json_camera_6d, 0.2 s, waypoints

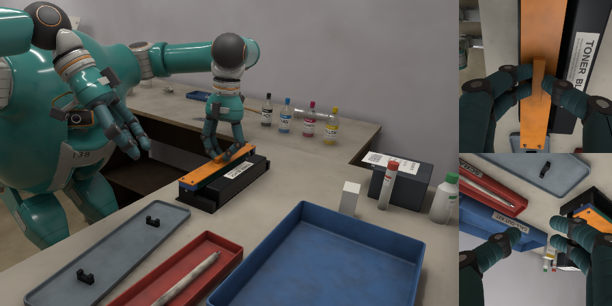R -161 -8 579, 54 82 19, -7 -19 98, 30, tips 0 -24 145, 12 23 147, -12 23 147. L -19 4 789, -8 91 40, 85 27 -45, 5, tips 0 13 143, 12 -8 145, -12 -9 145. Camera 379, 5 -92 -39
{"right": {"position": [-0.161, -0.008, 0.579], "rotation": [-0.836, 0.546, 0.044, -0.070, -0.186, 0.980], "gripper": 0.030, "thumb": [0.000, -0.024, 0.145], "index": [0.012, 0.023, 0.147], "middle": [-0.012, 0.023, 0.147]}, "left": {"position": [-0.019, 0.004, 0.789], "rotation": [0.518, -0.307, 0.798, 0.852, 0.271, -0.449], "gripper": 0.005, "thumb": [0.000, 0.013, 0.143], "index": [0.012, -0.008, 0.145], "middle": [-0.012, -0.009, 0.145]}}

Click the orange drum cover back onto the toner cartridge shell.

{"right": {"position": [-0.160, -0.007, 0.578], "rotation": [-0.837, 0.545, 0.044, -0.071, -0.188, 0.980], "gripper": 0.030, "thumb": [0.000, -0.024, 0.145], "index": [0.012, 0.023, 0.147], "middle": [-0.012, 0.024, 0.147]}, "left": {"position": [-0.020, 0.017, 0.795], "rotation": [0.520, -0.312, 0.795, 0.850, 0.284, -0.444], "gripper": 0.000, "thumb": [0.000, -0.022, 0.120], "index": [0.012, 0.022, 0.127], "middle": [-0.012, 0.021, 0.128]}}
